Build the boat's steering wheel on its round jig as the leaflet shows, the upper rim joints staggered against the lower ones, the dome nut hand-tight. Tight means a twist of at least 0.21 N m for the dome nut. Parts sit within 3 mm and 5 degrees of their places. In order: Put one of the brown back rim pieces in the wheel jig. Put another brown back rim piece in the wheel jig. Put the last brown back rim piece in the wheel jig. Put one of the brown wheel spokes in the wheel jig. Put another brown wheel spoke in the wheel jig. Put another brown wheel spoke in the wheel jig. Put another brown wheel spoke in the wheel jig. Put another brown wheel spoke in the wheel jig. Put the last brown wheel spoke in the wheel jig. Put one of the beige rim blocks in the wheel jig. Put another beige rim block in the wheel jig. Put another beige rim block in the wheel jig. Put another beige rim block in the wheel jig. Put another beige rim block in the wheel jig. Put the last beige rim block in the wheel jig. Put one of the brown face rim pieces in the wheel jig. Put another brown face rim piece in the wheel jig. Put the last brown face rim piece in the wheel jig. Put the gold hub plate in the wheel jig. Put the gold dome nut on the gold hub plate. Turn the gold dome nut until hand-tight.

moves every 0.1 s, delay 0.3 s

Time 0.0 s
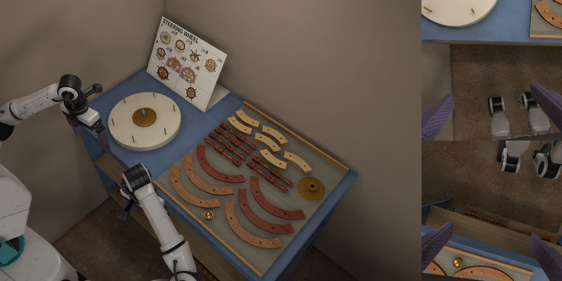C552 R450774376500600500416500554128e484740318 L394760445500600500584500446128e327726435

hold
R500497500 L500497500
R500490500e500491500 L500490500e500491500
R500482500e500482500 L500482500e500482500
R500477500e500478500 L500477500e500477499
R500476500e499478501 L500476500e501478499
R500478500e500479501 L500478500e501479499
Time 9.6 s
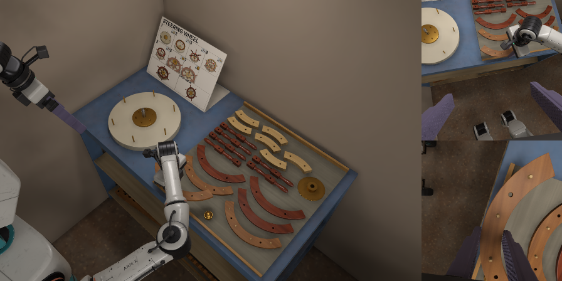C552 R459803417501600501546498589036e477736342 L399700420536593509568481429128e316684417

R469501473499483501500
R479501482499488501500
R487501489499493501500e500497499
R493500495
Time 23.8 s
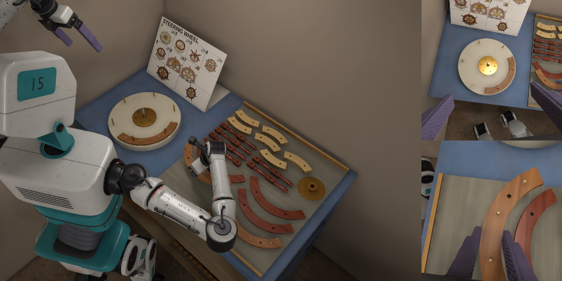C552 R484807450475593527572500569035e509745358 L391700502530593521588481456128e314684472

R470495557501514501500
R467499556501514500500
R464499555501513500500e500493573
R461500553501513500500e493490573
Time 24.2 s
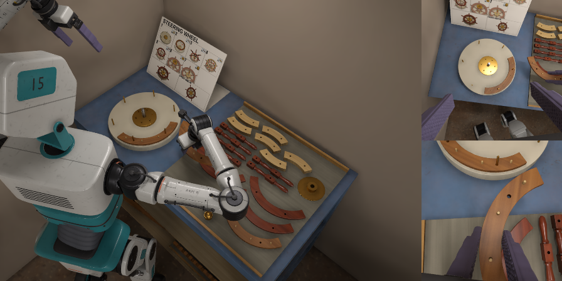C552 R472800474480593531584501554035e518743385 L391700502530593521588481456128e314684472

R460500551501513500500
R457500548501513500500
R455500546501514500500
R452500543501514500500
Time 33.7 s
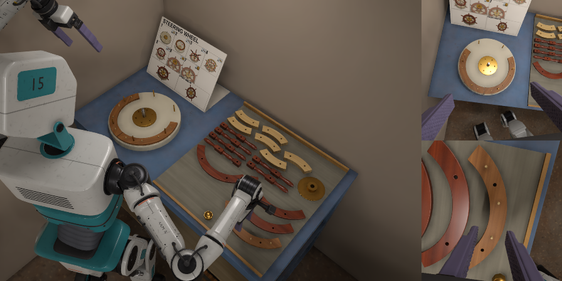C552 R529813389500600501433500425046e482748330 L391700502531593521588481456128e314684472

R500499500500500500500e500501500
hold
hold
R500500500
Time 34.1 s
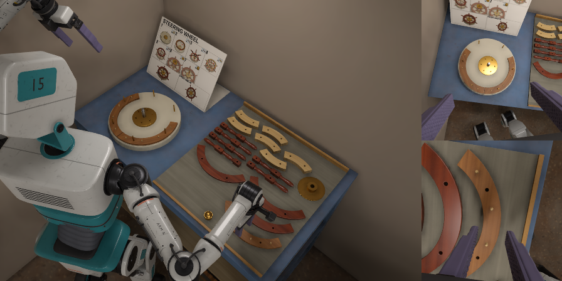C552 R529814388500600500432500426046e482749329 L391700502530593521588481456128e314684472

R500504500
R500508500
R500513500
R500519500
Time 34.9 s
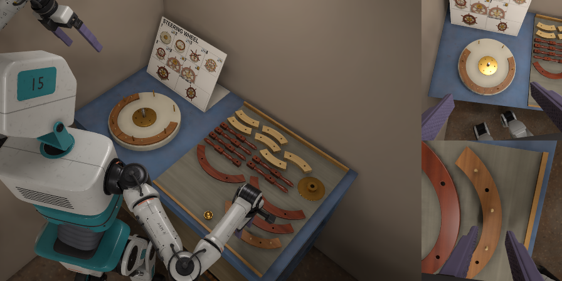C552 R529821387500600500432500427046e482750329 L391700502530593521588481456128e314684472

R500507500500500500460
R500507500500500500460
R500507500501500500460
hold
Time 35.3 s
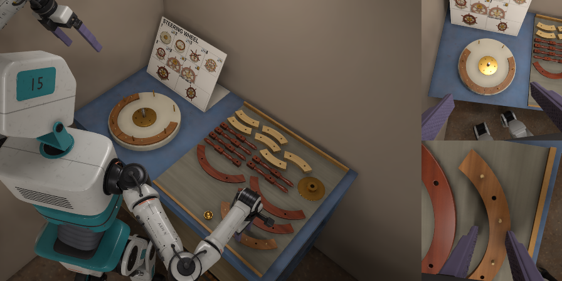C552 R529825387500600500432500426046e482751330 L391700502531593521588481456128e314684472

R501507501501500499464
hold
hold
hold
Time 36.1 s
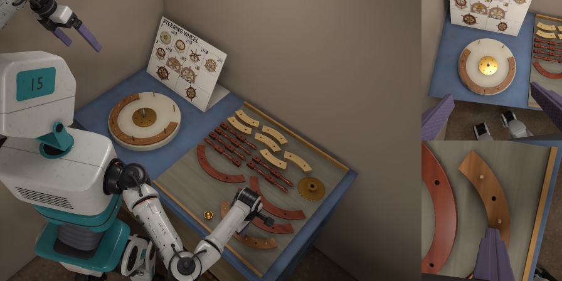C552 R529825388500600500432500426000e482751330 L391700502531593521588481456128e314684472

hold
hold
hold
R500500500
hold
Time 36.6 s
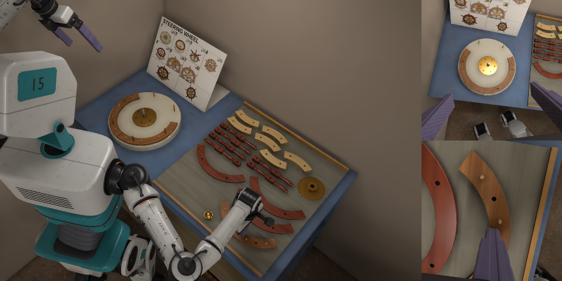C552 R529825388500600500432500426000e482751330 L391700502530593521588481456128e314684471

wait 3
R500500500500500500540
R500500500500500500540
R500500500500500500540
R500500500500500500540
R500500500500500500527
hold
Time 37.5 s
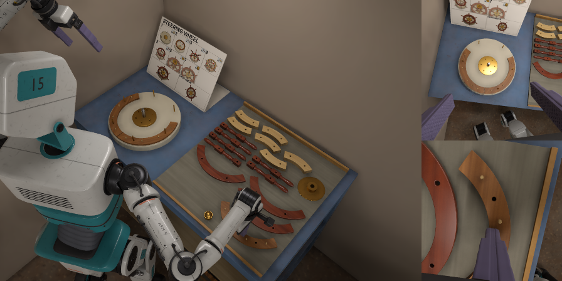C552 R530825388500600500432500426008e482751330 L391700502530593521588481456128e314684471

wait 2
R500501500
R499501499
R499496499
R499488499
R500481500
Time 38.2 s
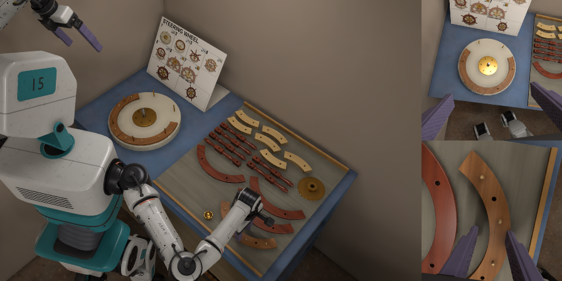C552 R529825388500600500432500426046e482751330 L391700502530593521588481456128e314684471

R500479500
R500482500e500499500
R500488499
R500494500
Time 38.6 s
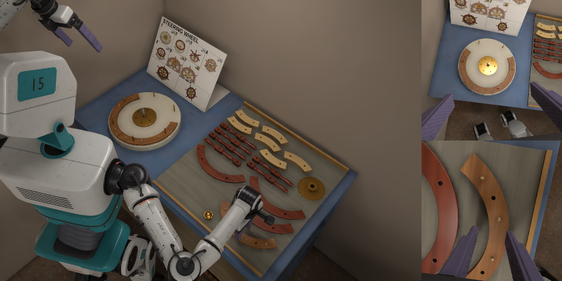C552 R529819388500600500432500426046e481748329 L391700502530593521588481456128e314684471

R500498500
hold
hold
R495503500
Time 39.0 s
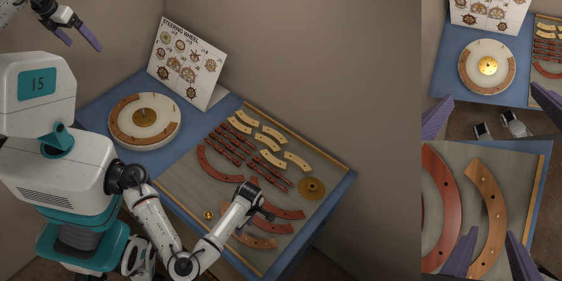C552 R529814387500600500432500426046e481748329 L391700502530593521588481456128e314684472

R490507499
R490513498
R492518499
R496521500e498508500
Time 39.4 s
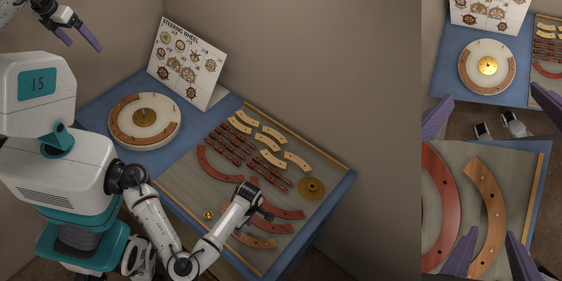C552 R527816387500600500432500426046e480748328 L391700502530593521588481456128e314684472

R499520500
R500515500
R499509500
R500504500
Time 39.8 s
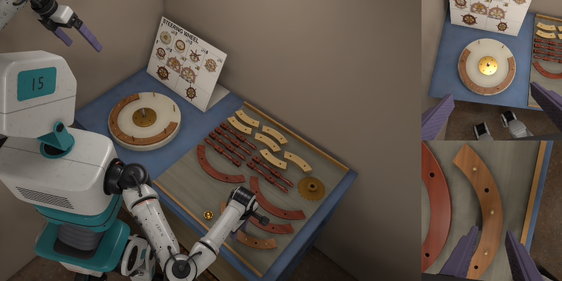C552 R525824387500600500432500426046e479751328 L391700502530593521588481456128e314684472

hold
hold
R500500500500500500460
R500500500500500500460
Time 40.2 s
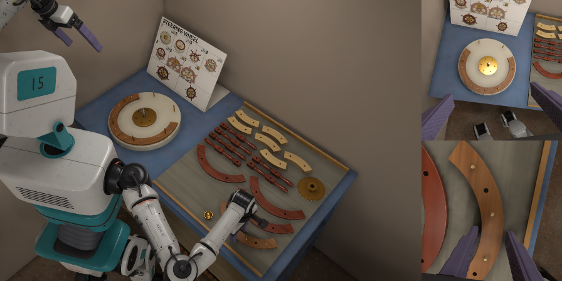C552 R525827387500600500432500426046e479751328 L391700502530593521588481456128e314684472

R500500500500500500460
hold
R500500500500500500460
hold
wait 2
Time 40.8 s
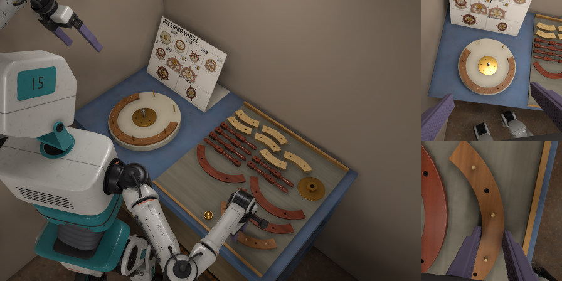C552 R525827387500600500432500426036e479751328 L391700502530593521588481456128e314684472

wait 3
R500496500
R500490500
R500481500
R500473500e500496500
R499467500e501496501
R500464500
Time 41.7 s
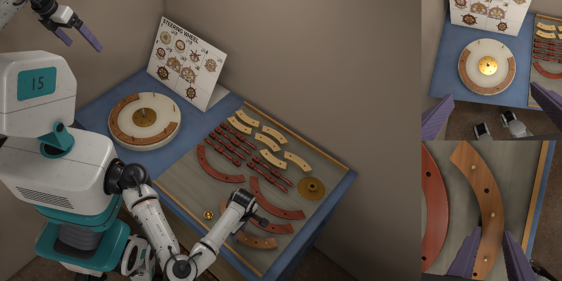C552 R525822387500600500432500426036e479750328 L391700502530593521588481456128e314684472

R500465500
R500470500
R500480500
R501488500e503499501
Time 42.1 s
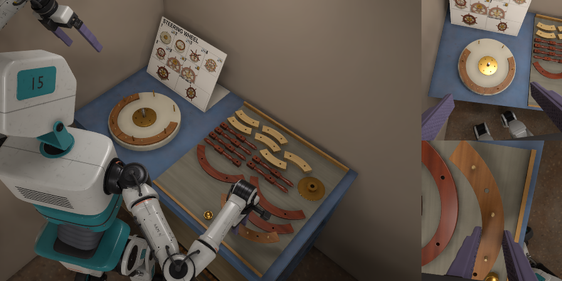C552 R525807387501600500432501426036e479747327 L391700502530593521588481456128e314684472

R501494500e502501502
R500498500e502502502
hold
hold
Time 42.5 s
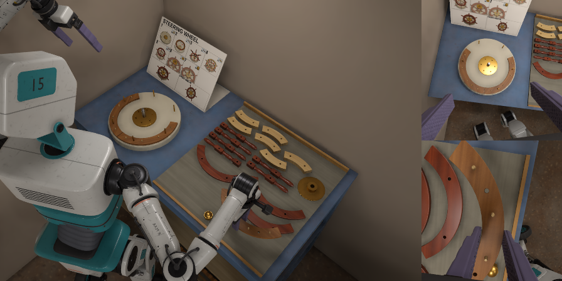C552 R525801387500600500432500426036e480746328 L391700502530593521588481456128e315685471

hold
B500500505
B500500513
B500500523
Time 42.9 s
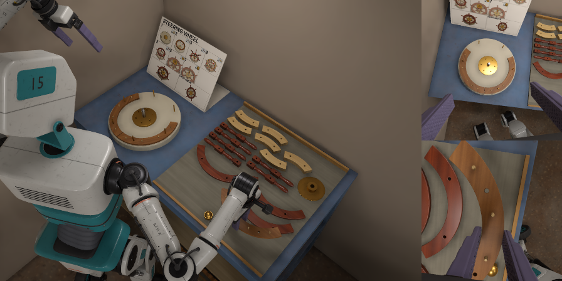C552 R525801387500600500432500426036e480746328 L391700502530593521588481456128e314684472

R500500501 B500500533
L499500500 B500500542
B500500549
B500500556
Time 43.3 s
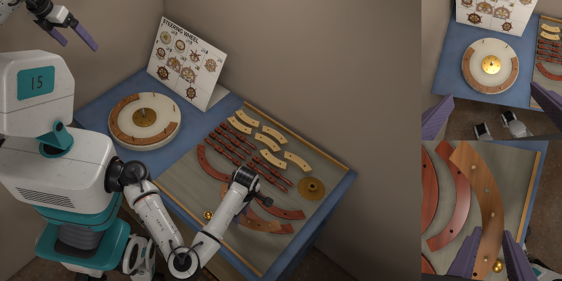C552 R525801397500600500437500422036e484746335 L384700502529593523590481461128e309684467

R500499501 B500500563
L499500500 B500500569
B500500573
B500500577
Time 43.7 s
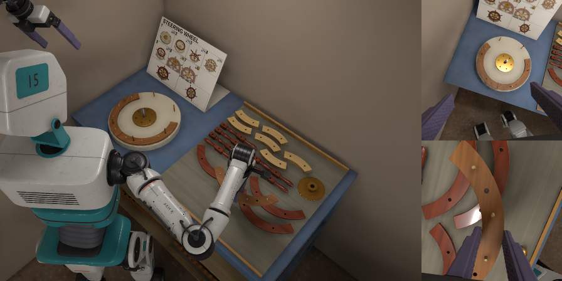C552 R523801421500600500451500413036e493746354 L366700501525593527596481477128e298684454

B500500579
B500500580
R499500500 B500500580
B500500578
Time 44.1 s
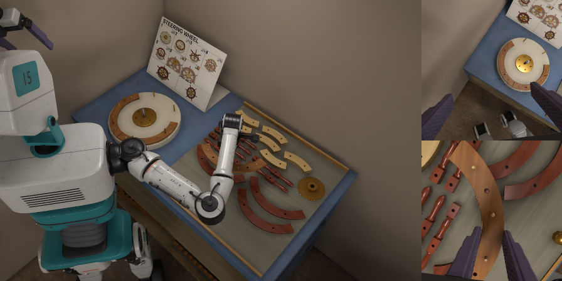C552 R513801454500600500473500404036e500746381 L342700496518593532598481500128e287684434

R500500500 B500500575
B500500572
B500500568
B500500562
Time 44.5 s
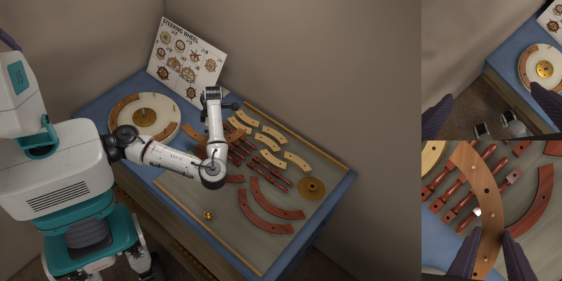C552 R496801485500600500497500400036e500746411 L320700484510593536595481523128e280684411

B500500555
B500500547
B500500539
R501500499 B500500531
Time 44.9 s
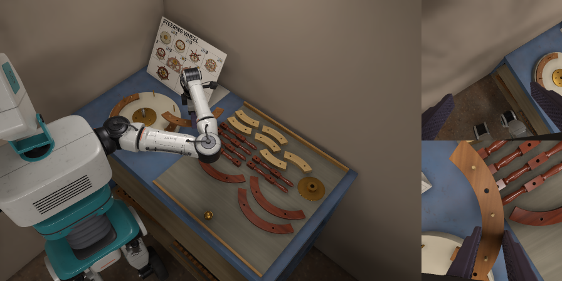C552 R477801505500600500516500401036e495746434 L304700471503593537589481541128e279684392

L501500501 B500500522
B500500511
R501500500 B496500503
B485500500
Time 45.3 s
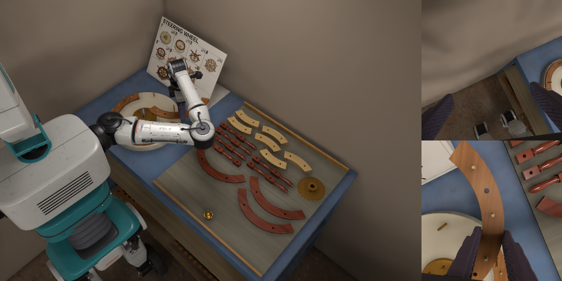C552 R466801514500600500526500403036e491746444 L297700463499593537585481550128e281684382

B470500500
B459500500
B457500500
B466500500
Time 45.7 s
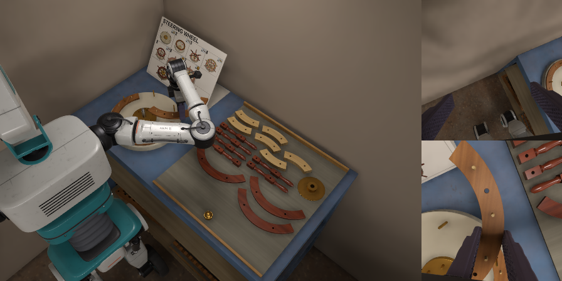C552 R469801510500600500526500403036e495746440 L301700459499593536584481550128e285684377

B483500500
B497500495
B502500481
R500500500 L499501502 B502500464
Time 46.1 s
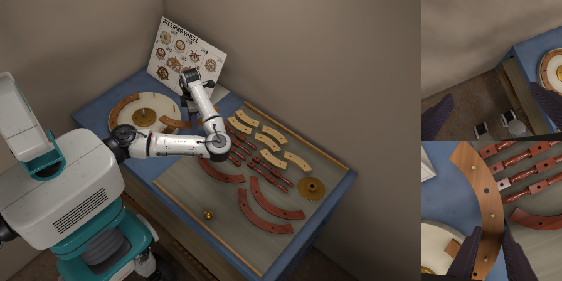C552 R481801499499600501526501403036e506746430 L312700447498593537584481550128e296684367

L503499500 B501500450
R502500499 B500500440
B499500435
B499500434
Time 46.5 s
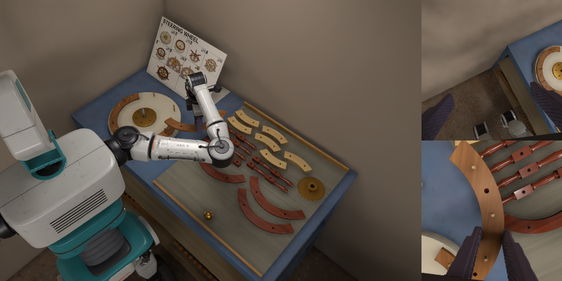C552 R491801491500600500517500401036e509746419 L318700456502593537589481542128e294684377

B500500438
B500500447
B500500460
B500500476
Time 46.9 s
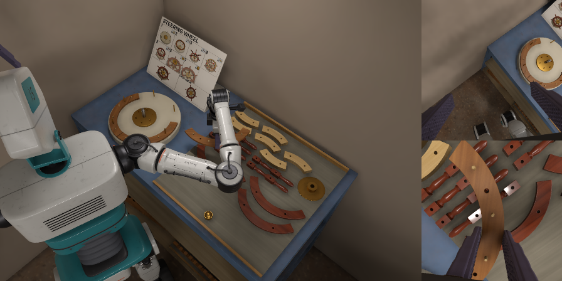C552 R511801469500600501497501400036e514746395 L334700470510593535595481524128e295684397

R499499500
R499499501 L499500499
hold
hold
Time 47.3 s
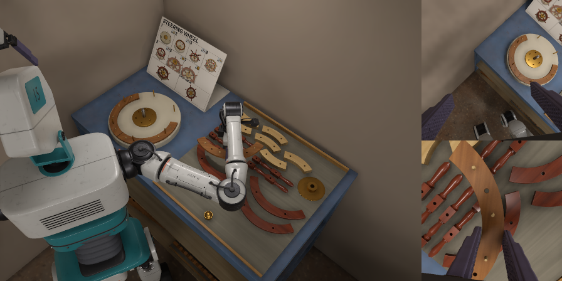C552 R517801460500600501488500401036e515746385 L342700474512593534597481516128e297684405

L500500500
hold
hold
hold
R497500504500497500500
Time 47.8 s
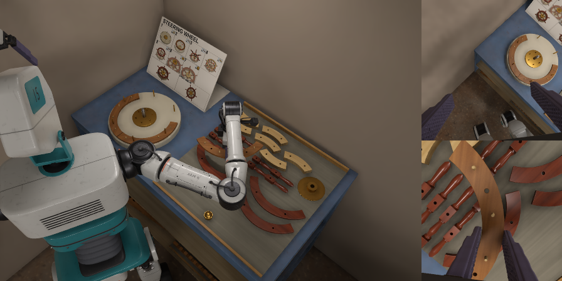C552 R517801460500600500489500401036e515746386 L341700474512593535597481516128e296684404

R493500510500492500500
R488500519500486500500
R482500527500479500500
R475500537500472500500e512499540
R469500545500466500500e511500552
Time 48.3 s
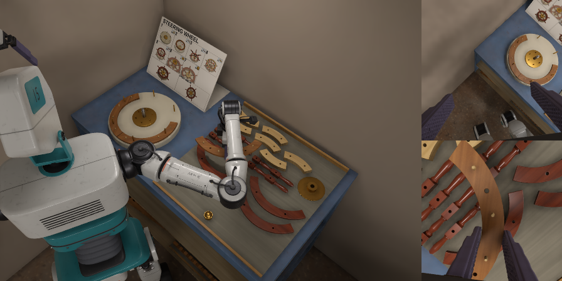C552 R515801463500600500497500400036e517745390 L341700474512593535597481516128e296684404

R465499551501461500500e508499560
R463499553501459500500e503497562
R462500553501460501500e497498563
R461500553501460501500e492498563
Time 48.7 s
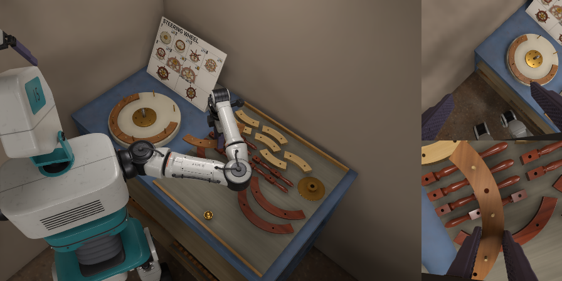C552 R503801481500600499542499409036e522744412 L341700474512593535597481516128e296684404

R460500552501460500500
R460500552501460500500
R460499552501460500500
R459499552501460501500
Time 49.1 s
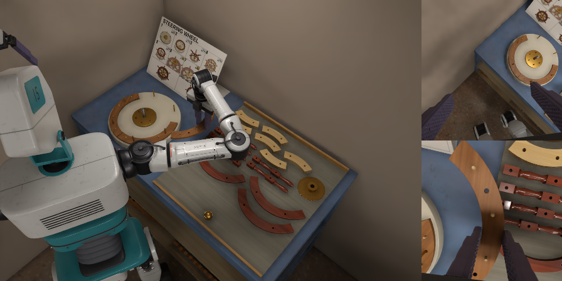C552 R486801504500600499587500451036e518743441 L341700474512593535597481516128e296684404

R458500551501460501500
R459500550502461500500
R461502547502463500500e458498541
R464506543502466500500e458497535
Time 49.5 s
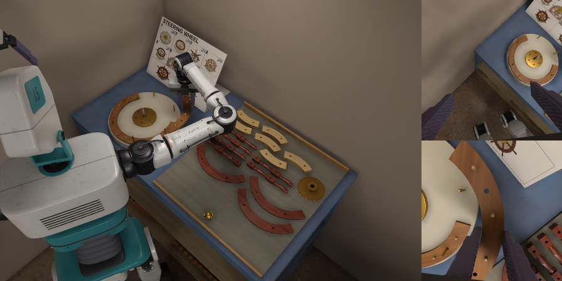C552 R468801526500600498599500510036e504743466 L341700474512593535597481516128e296684404

R471512535502472500500
R478516527501479500500
R487514517501487501500
R493509509501493501500
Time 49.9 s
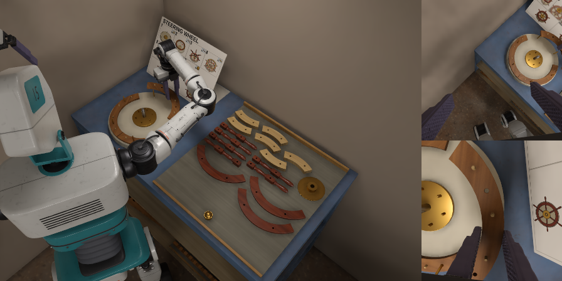C552 R451803546501600499580500561036e486742482 L341700474512593535597481516128e296684404

R498504504
hold
hold
hold
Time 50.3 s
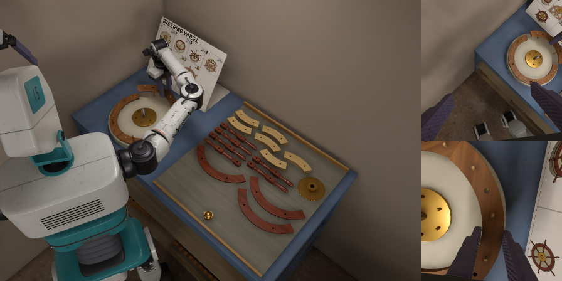C552 R445808552500600500567500574036e480744486 L341700474512593535597481516128e296684404

R500501500
R501503501
R501505501
R500505500
R500505500
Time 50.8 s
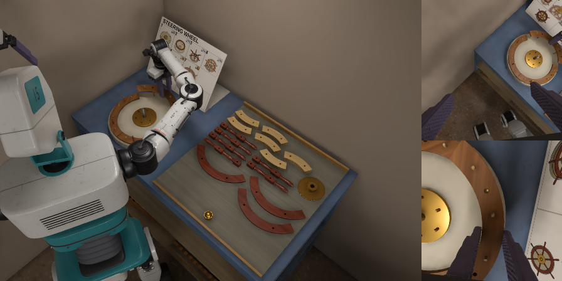C552 R446809552500600500568500574036e480744486 L341700474512593535597481516128e296684404

R500505500
R500506500
R500506500
R500505500
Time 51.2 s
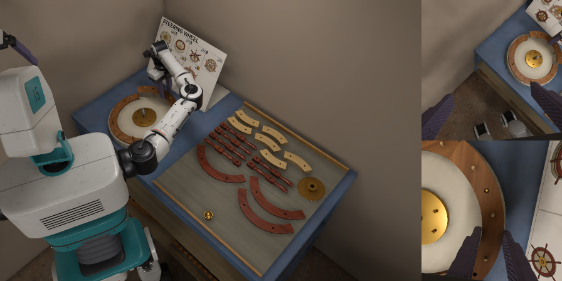C552 R446811553500600500568500574036e480745486 L341700474512593535597481516128e296684404

R500505500
R500506500
R500506500
R500505500
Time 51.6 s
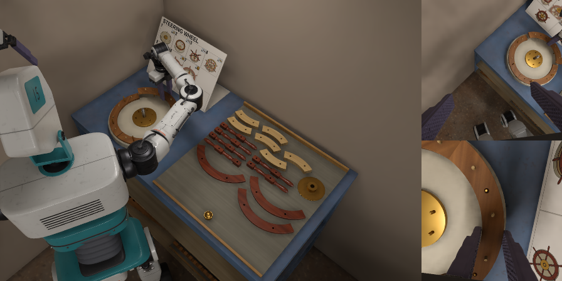C552 R446814553500600500568500574036e480746486 L341700474512593535597481516128e296684404

R501505501
R501505501
R501505500
R501506500500500499500
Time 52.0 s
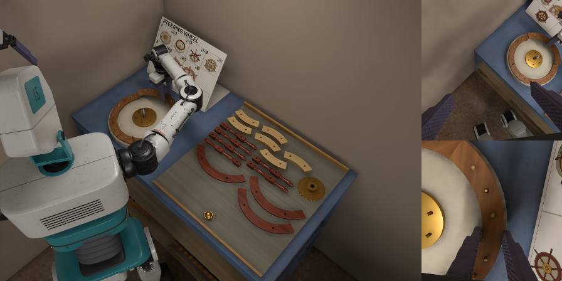C552 R446816553500600500568500574036e480747486 L341700474512593535597481516128e296684404

R500506500
R500506500
R500505500
R500505500
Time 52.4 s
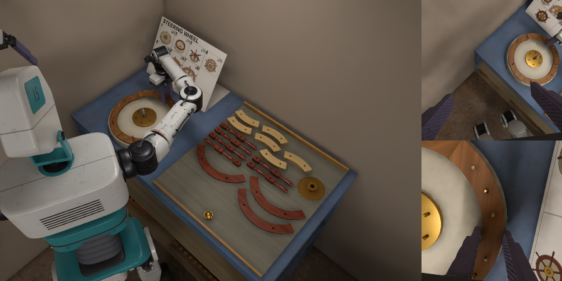C552 R446819553500600500567500574036e480748486 L341700474512593535597481516128e296684404

hold
hold
hold
R500500499500500500514
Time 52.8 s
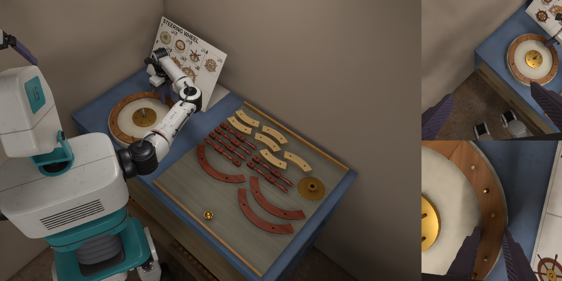C552 R446821553500600500567500574036e480749486 L341700474512593535597481516128e296684404

R500500499500500500508
R500500500
hold
hold
